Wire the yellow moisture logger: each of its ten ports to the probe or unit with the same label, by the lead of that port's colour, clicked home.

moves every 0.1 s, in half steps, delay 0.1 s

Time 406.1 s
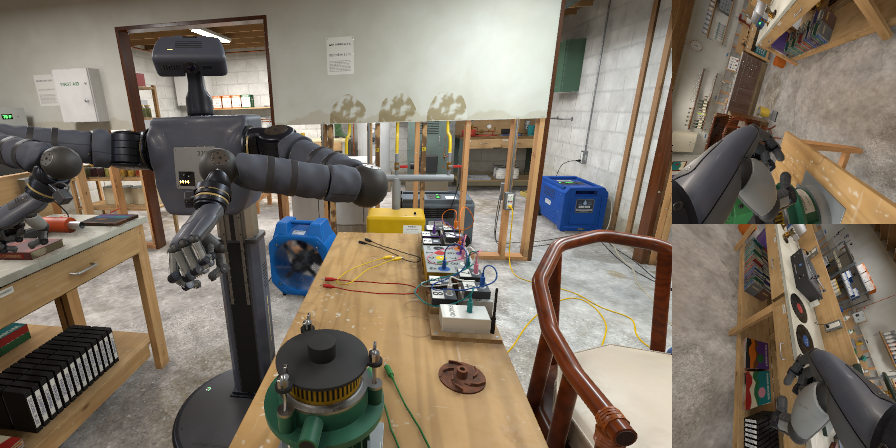C517 R321570446478594526424500435007t518531607i518564608m507543574r490540566l479539560e280510481 L442570392534591475559500581007t517469606i518437608m507457574r490459566l478461560e517541450

B500500481
B500500488
R502500499 L502500501 B501500495
B507500500
B518500501
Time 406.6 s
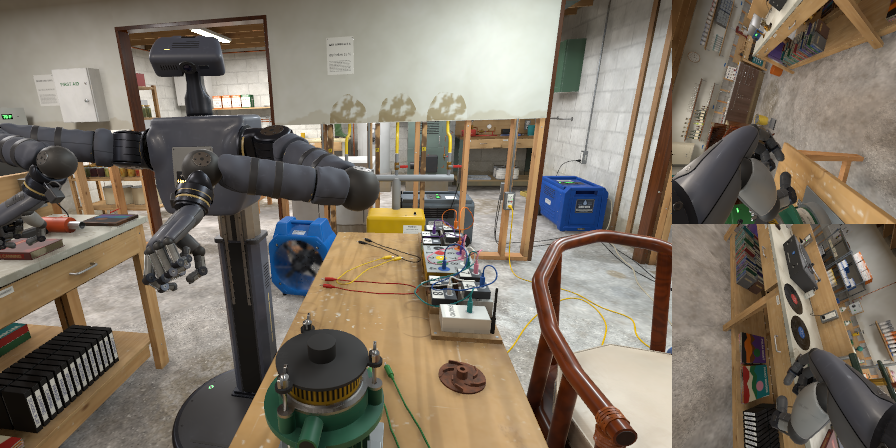C517 R317570450479594527420500439007t518531607i518564608m507543574r490540566l479539560e277510490 L435570391533591473563500578007t517469606i518437608m507457574r490459566l478461560e511541443

B530500501
B541500501
B549500500
B556500500
B561500500
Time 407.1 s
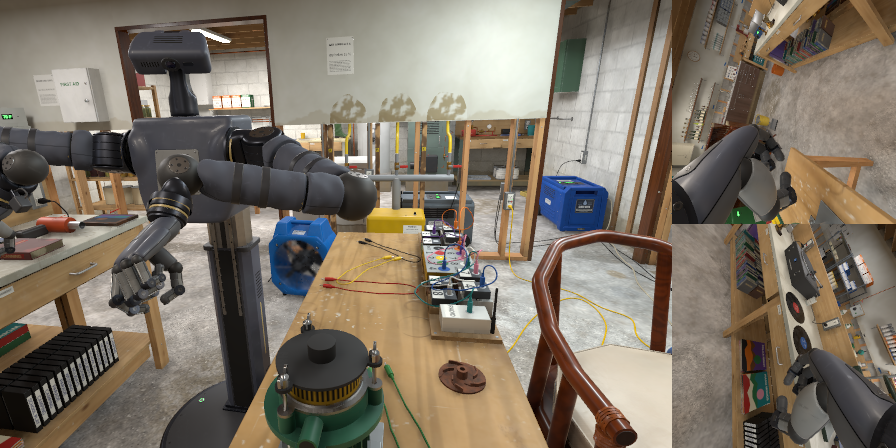C517 R313570430479594527421500439007t518531607i518564608m507543574r490540566l479539560e273510471 L431570370533591473563500578007t517469606i518437608m507457574r490459566l478461560e508541425

B563500500
B563500500
B560500500
B555500500
B549500500
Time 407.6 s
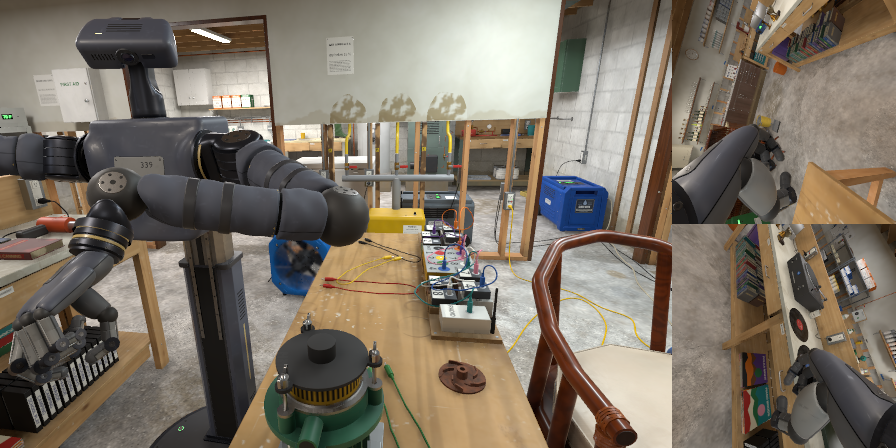C517 R306570395479594527421500439007t518531607i518564608m507543574r490540566l479539560e267510438 L424570336533591474563500578007t517469606i518437608m507457574r490459566l478461560e501541392

B540500501
B529500501
B518500500
B507500500
B500500505
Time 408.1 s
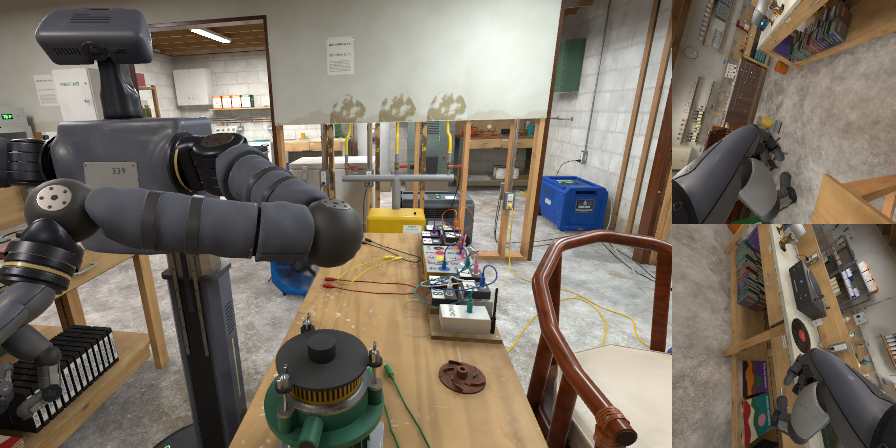C517 R303570378479594528421500439007t518531607i518564608m507543574r490540566l479539560e263510418 L421570319533591474563500578007t517469606i518437608m507457574r490459566l478461560e497541372

B499500513
B500500523
L503502497 B500500531
R502502494 B500500539
R502500499 L504500501 B500500546
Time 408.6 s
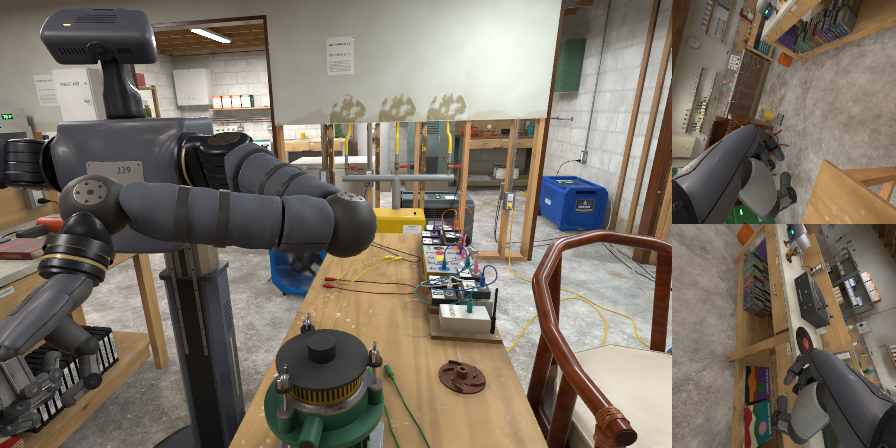C517 R310570372477594525426500433007t518531607i518564608m507543574r490540566l479539560e266510410 L432570322535591476557500582007t517469606i518437608m507457574r490459566l478461560e503541379

B500500554
B500500560
B500500565
R502500499 B500500569
L502500501 B500500574
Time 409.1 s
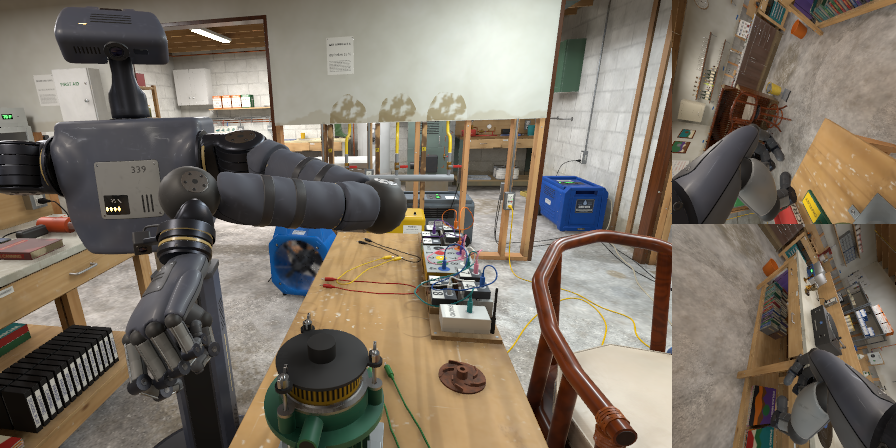C517 R335570354472594519445500417007t518531607i518564608m507543574r490540566l479539560e285510378 L467570337540591486534500594007t517469606i518437608m507457574r490459566l478461560e521540412

B500500577
B500500579
B500500580
B500500580
B500500579
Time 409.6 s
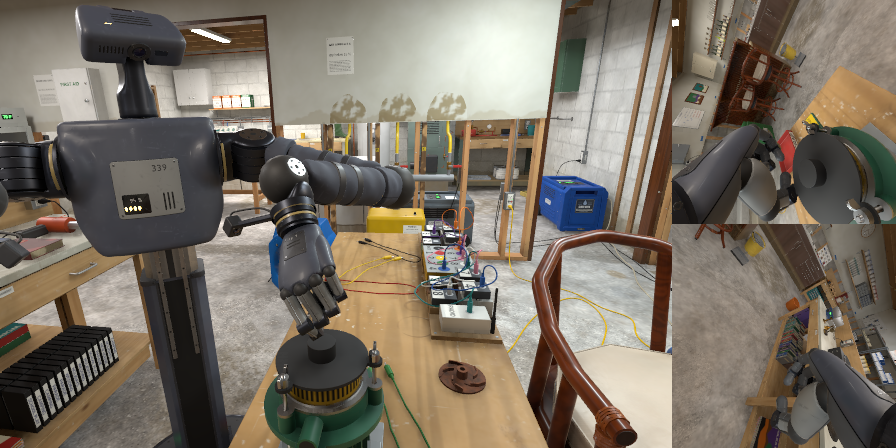C517 R367570342467594511470500405007t518531607i518564608m507543574r490540566l479539560e308510354 L498570362542591497507500600007t517469606i518437608m507457574r490459566l478461560e530540444

B500500578
B500500575
B500500571
B500500567
B500500562
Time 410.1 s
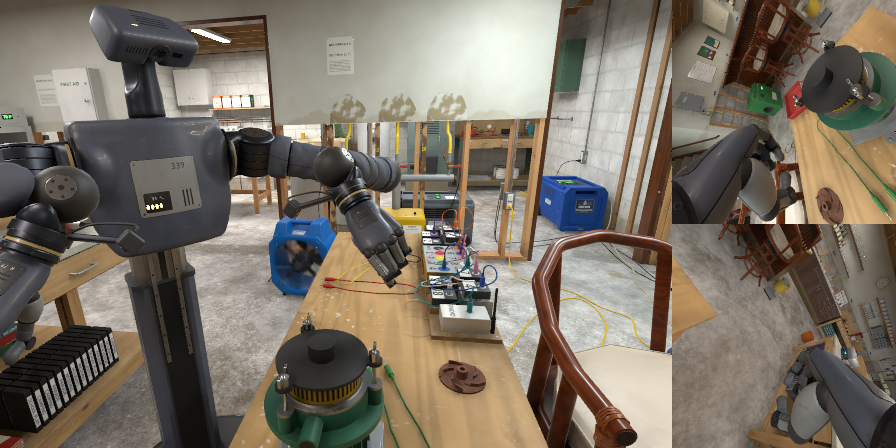C517 R403570340466594501498500400007t518531607i518564608m507543574r490540566l479539560e344510334 L523570396541591509478500598007t517469606i518437608m507457574r490459566l478461560e529540485

B500500555
B500500548
R498500499 B500500541
L499498498 B500500533
B500500525
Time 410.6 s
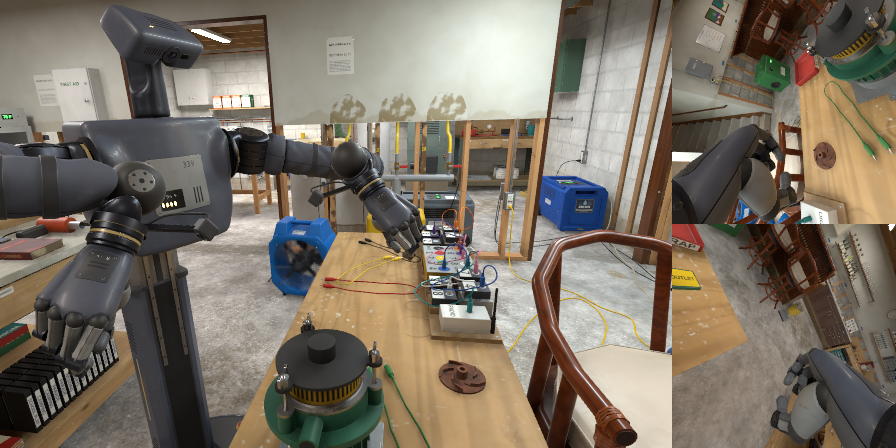C517 R426570344466594494517500402007t518531607i518564608m507543574r490540566l479539560e371510326 L533570422539591517460500592007t517469606i518437608m507457574r490459566l478461560e522540512

L499500498 B500500516
R496500499 L499500498 B500500508
hold
hold
hold
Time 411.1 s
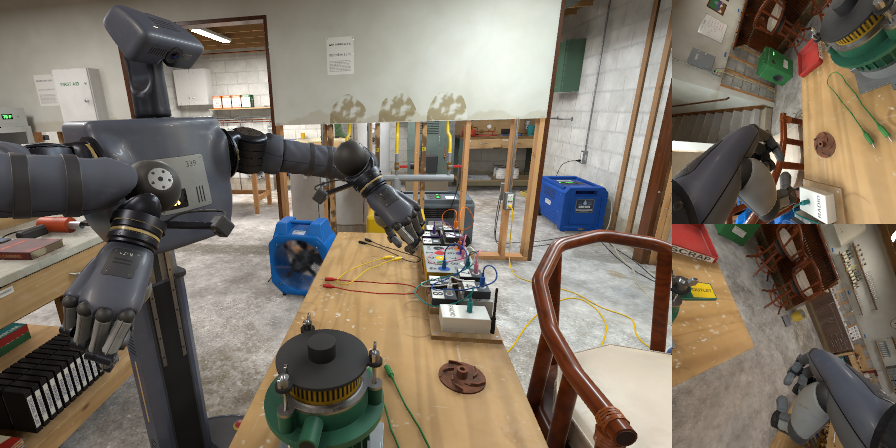C517 R430570345467594493522500402007t518531607i518564608m507543574r490540566l479539560e378510325 L534570427538591518456500590007t517469606i518437608m507457574r490459566l478461560e519541519

L500500500
hold
hold
L498500499499504502500t500503500i499498500
L497500497499510504500
L495498496498522508500
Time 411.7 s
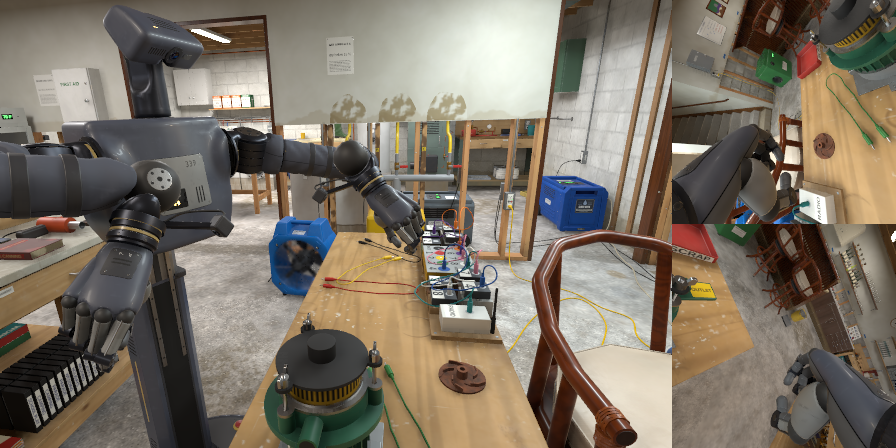C517 R430570345467594493521500402007t518531607i518564608m507543574r490540566l479539560e378510325 L534570427538591517458500591009t517470606i518436608m507457574r490459566l478461560e519540519

L492498493494536513500
L488500490494546519500
L487500488496552522500
L486500483498554522500
L486504483500556521500
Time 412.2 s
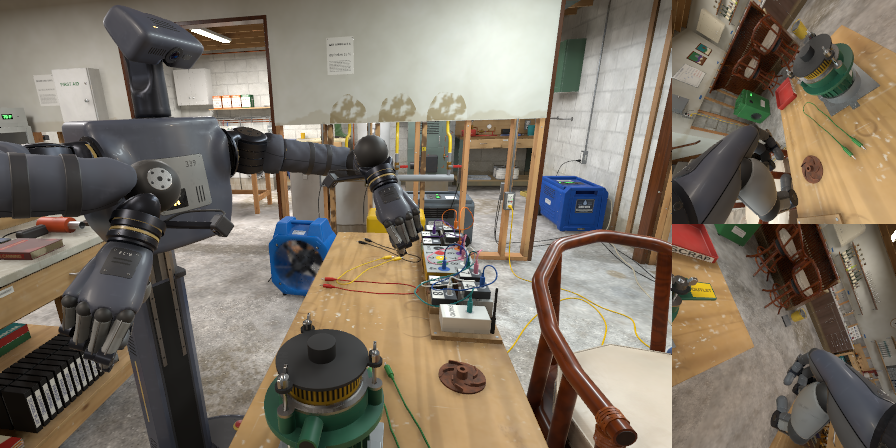C517 R430570345467594493521500402007t518531607i518564608m507543574r490540566l479539560e378510325 L531570424527596501497500600011t517472606i517435608m507457574r490459566l478461560e517539525

L487518482502556521500
L486538483506556523500
L486562483508558521500
L487580482509556519500
L485588481511556518500
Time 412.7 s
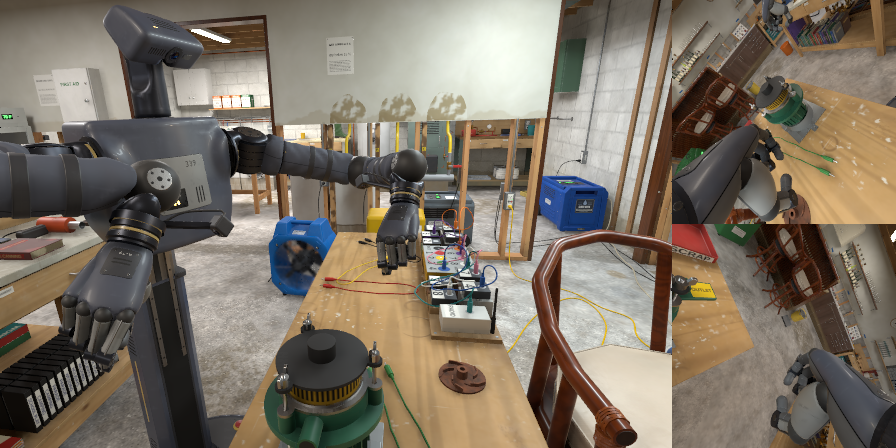C517 R430570345467594493522500402007t518531607i518564608m507543574r490540566l479539560e378510325 L526583418503600498553500585011t517472606i517434608m507457574r490459566l478461560e519546513

L485590479514556517500
L485590479516556515500
L485590479518556511500
L485590479518556509500e482514382
L485588479519554507500
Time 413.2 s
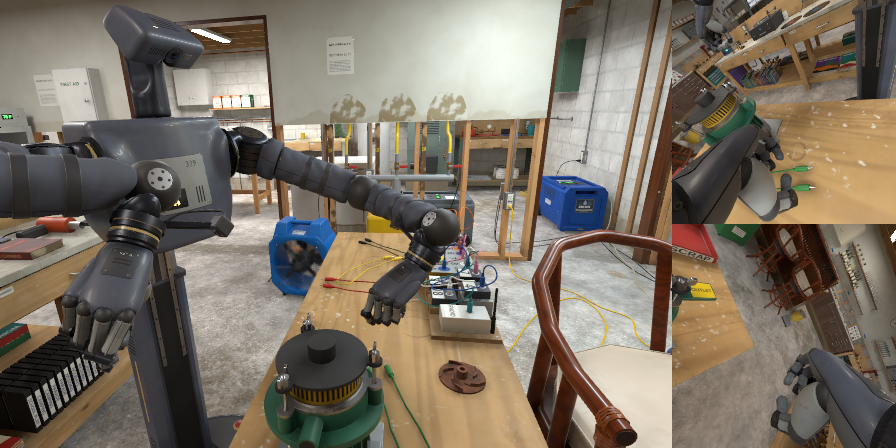C517 R430570345467594493522500402007t518531607i518564608m507543574r490540566l479539560e378510325 L521609413492598515589500545011t517472606i517434608m507457574r490459566l478461560e516554484

L489578482515544504500
L489566488512532503500
L495542496508520500500
L498522499
L500508500501502498500
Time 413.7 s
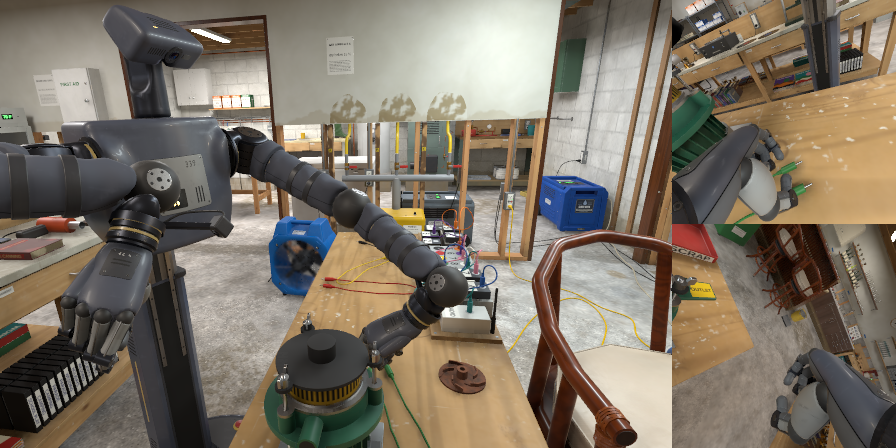C517 R430570345467594493522500402007t518531607i518564608m507543574r490540566l479539560e378510325 L518623410494596527598500519011t517472606i517434608m507457574r490459566l478461560e508557463

hold
L502500501500500500500
hold
hold
hold
L497506497501500496500
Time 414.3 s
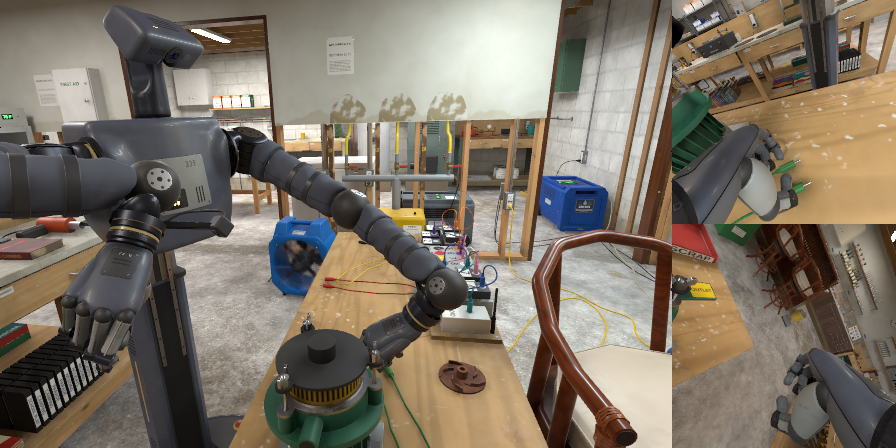C517 R430570345467594493522500402007t518531607i518564608m507543574r490540566l479539560e378510325 L519624411495596527598500519011t517472606i517434608m507457574r490459566l478461560e508557462

L491514495500500492500
L484518491503500484500
L482520491504498478500
L483522493503498482500
L489524495501500488500
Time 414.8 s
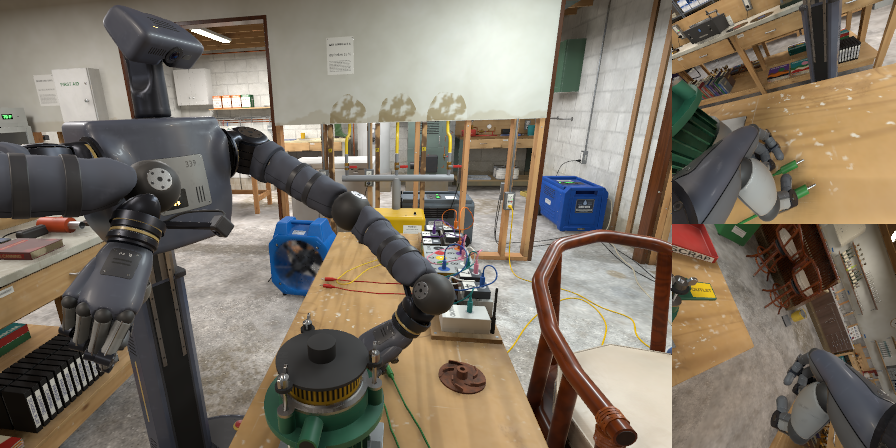C517 R430570345467594493521500402007t518531607i518564608m507543574r490540566l479539560e378510325 L516628409505595529597488519011t517472606i517434608m507457574r490459566l478461560e508559464

L493524496
L494520498
L494512500499500502500
L488504499498500506500
L484502497496500513500
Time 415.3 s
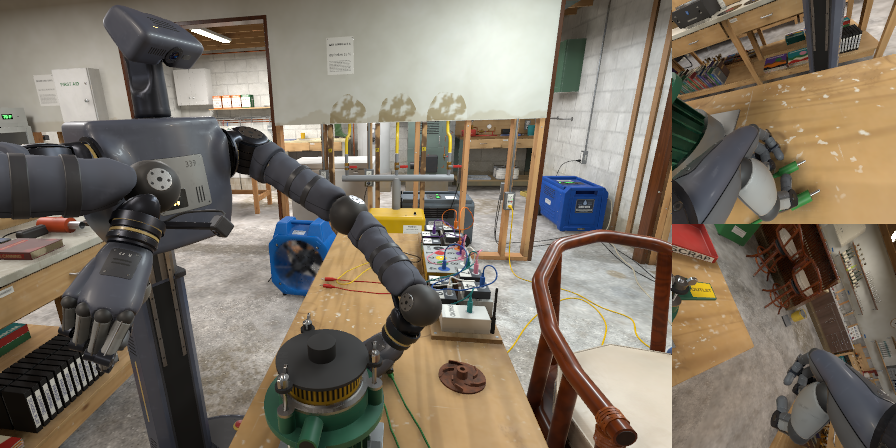C517 R430570345467594493521500402007t518531607i518564608m507543574r490540566l479539560e378510325 L514633408510595530597484519011t517472606i517435608m507457574r490459566l478461560e506561464

L482504497496500520500
L488504497497500518500
L496504499497500516500
hold
L500502500
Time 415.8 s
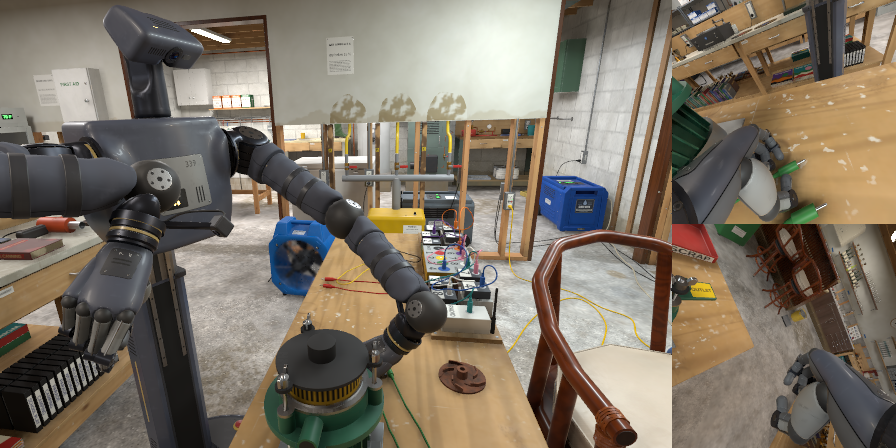C517 R430570345467594493522500402007t518531607i518564608m507543574r490540566l479539560e378510325 L510634407495596527598500520011t517472606i517435607m507457574r490459566l478461560e503563460

hold
Lt500500501
Lt500496501i500504501
hold
Lt500495500i501505500
Li501505500
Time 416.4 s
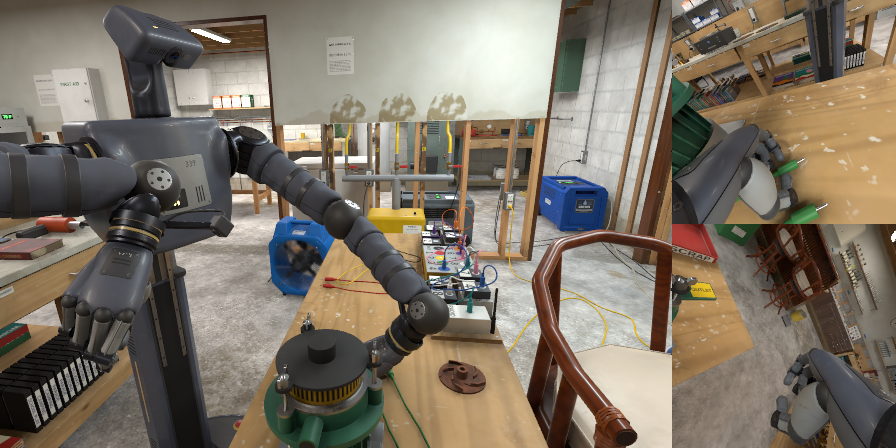C517 R430570345467594493522500402007t518531607i518564608m507543574r490540566l479539560e378510325 L510634407495596527598500520008t518470607i518437608m507457574r490459566l478461560e503562460

Li501505500
Lt500498500i501505500
Lt500501500i500501500
Lt500496498i500505497m500500499r500500498l501500499
Lt501490495i502509494m500500497r500500497l501500497
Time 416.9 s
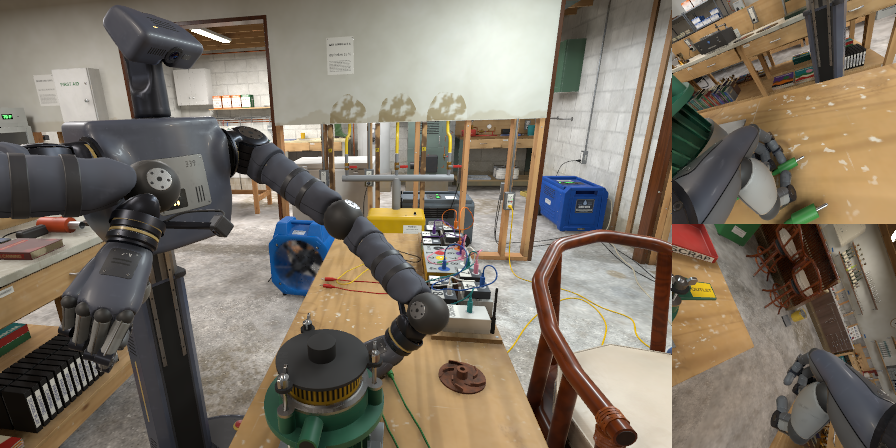C517 R430570345467594493522500402007t518531607i518564608m507543574r490540566l479539560e378510325 L510634407495596527598500520002t518467606i519443608m507457574r490459566l478461560e503562460

Lt502486492i503513491
Lt501489494i502510494m500500497r500500497l501500497
Lt501493497i501508497m500500497r500500497l501499497
Lt501495499i501506499m500500497
Li500506498m500500497r500500497l500500498
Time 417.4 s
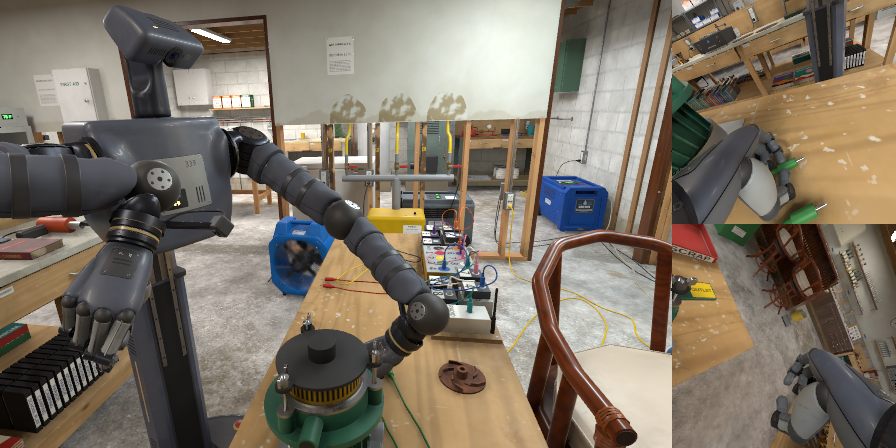C517 R430570345467594493522500402007t518531607i518564608m507543574r490540566l479539560e378510325 L510634407495596527598500520000t518465605i520444607m507457570r490460562l479461556e503563460

Lt501493497i501508496m500500497l500500498
Lt501490495i502510494m500500497r500499497l500500498
L500496500t501489494i502511493m500500497r500499497l500499498
L501486502t501490495i500510494
L503466511496496499500t501494497i498506497m500499498r500499498l500499499e529490544
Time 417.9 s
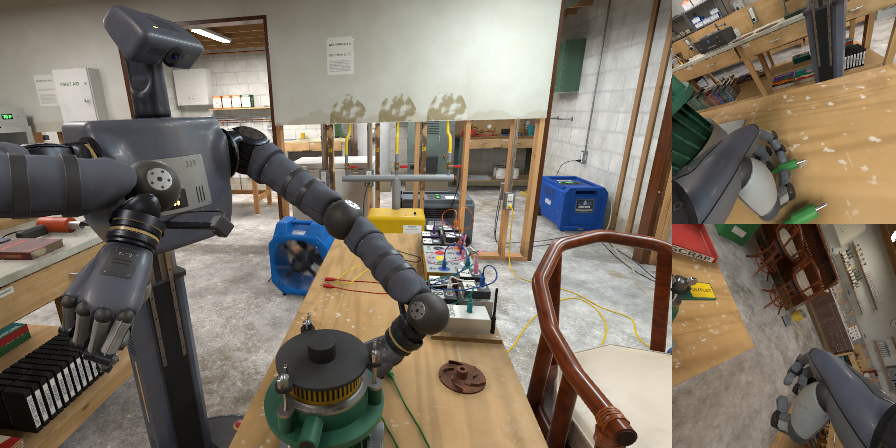C517 R430570345467594493522500402007t518531607i518564608m507543574r490540566l479539560e378510325 L510633407495596527598500520000t517465606i522444607m507457565r490459558l479460552e504562461

L504448524492490498500l500499499e546486580
L509438542487482496500t502493497
L511434557480476496500t502492496i502508496m500499499r499499499l500499499
L512428572475470493500t502489494i502510494l500499500
L515420585472462490500t502488493i502512493
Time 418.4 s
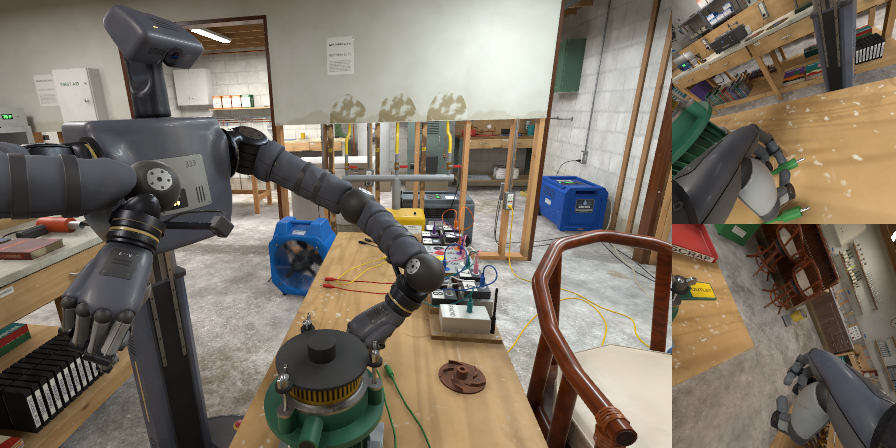C517 R430570345467594493521500402007t518531607i518564608m507543574r490540566l479539560e378510325 L512620415495599517595499532001t518465606i519444608m507456563r490458556l478459551e514560484

L518414597468458487500t502486493i502513492r500499500
L519414599468456482500t502486493
L520418597471456479500t502486492e461428672
L522426596473458478500
L527442593476458476500
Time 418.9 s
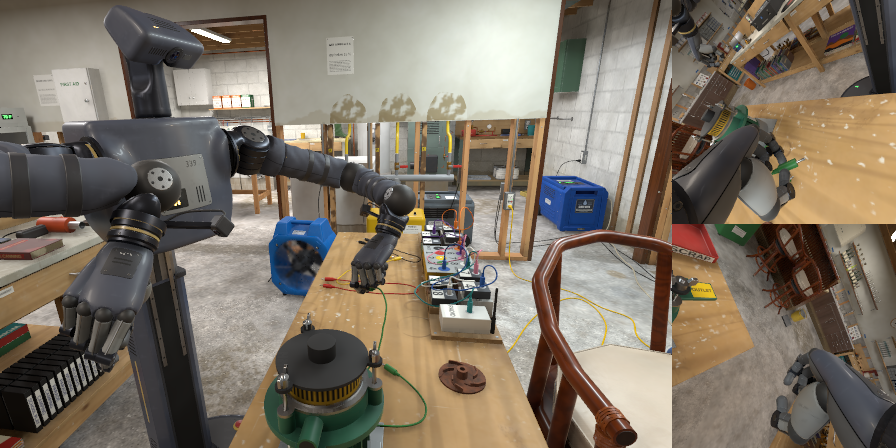C517 R430570345467594493521500402007t518531607i518564608m507543574r490540566l479539560e378510325 L518597440511599489574499567000t518465606i519444608m507455563r490457556l478458551e511547534

L530464592477456472500
L535484589479456471500
L540496586482458470500t503487493
L539500576486462471500t502492496i501508495r500500499
L532500555490470476500t502494497i501506496
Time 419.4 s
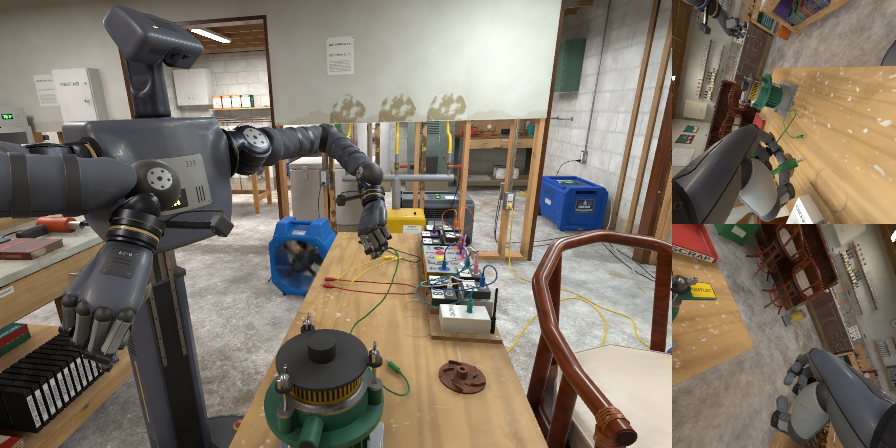C517 R430570345467594493521500402007t518531607i518564608m507543574r490540566l479539560e378510325 L528588465543588480541501591000t518465606i519444608m507455563r490457556l478458551e489520564

L527502537495478482500t501492496i501508495e473474515
L526502532494480484500t501493497i501507496e475494516
L525500534495480482500t501494497i501506497e469510520
L527502535497480482500i501506497
L532502532497478482500i501507497
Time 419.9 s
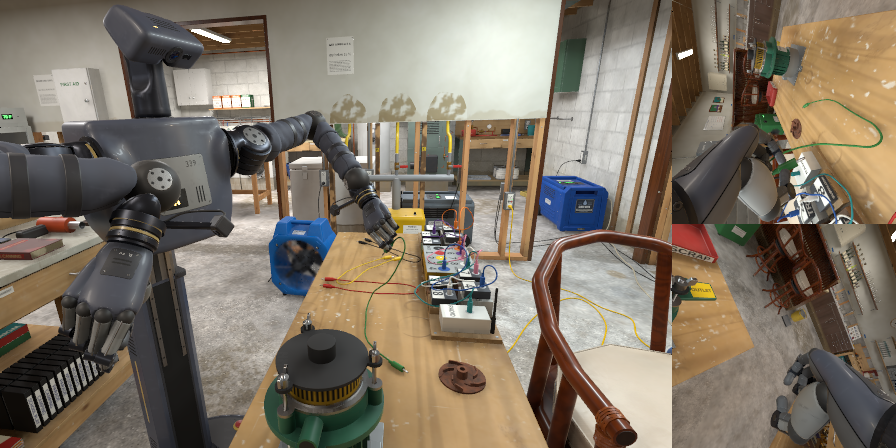C517 R431570345467594493521500402007t518531607i518564608m507543574r490540566l479539560e378510325 L536588477563577487519501598001t518465606i519444608m507455563r490457556l478458551e480513569

L535502531499476483500i500506497e477538516
L537502531499476481500e482534511
Re500500500 L551504533501470475500e490540505
L565504535501464469500
L578506531504460466500i501507496
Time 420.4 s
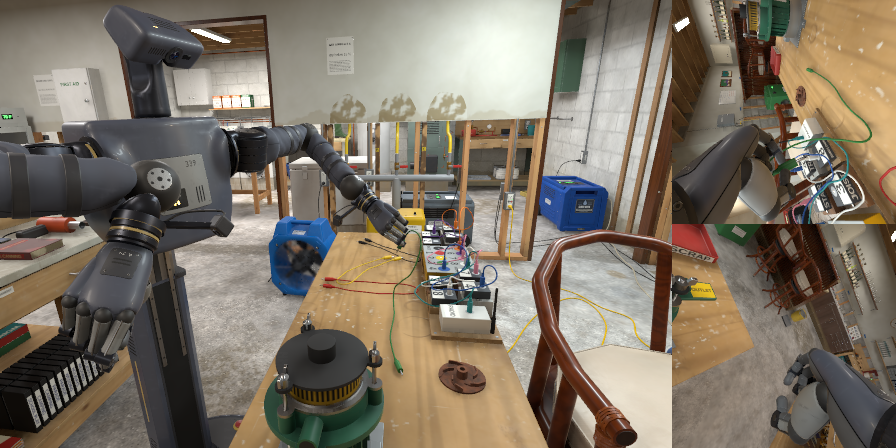C517 R430570345467594493522500402007t518531607i518564608m507543574r490540566l479539560e378510325 L549589488579561506492501600001t518465606i519444608m507455563r490457556l478458551e475526573

L587510523506458464500t501492496i502508495e576508460
L593522510510458465500t501490495i502510494
L588542496512460466500t501489494i502511493e624504403
L572552489510468472500t502487494i503512493e607522398
L549556489509478482500t502486493i502514492e575534413
